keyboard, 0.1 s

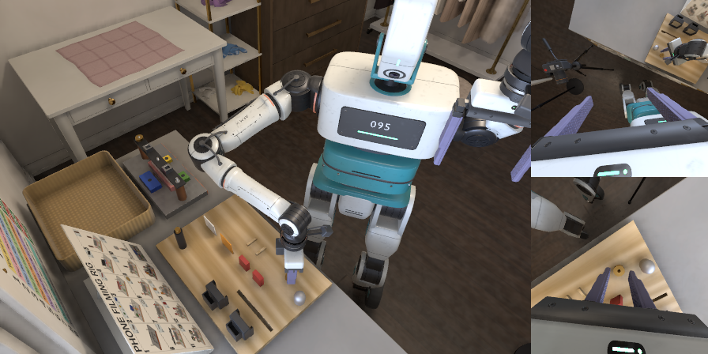R 64 987 513, 0 100 0, 0 0 -100, 43. L 398 516 490, 0 100 0, -95 0 32, 128. Base. Camera 1052, -1 75 67, 100 1 0

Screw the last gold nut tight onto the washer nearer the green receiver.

R> a1 f5 w1
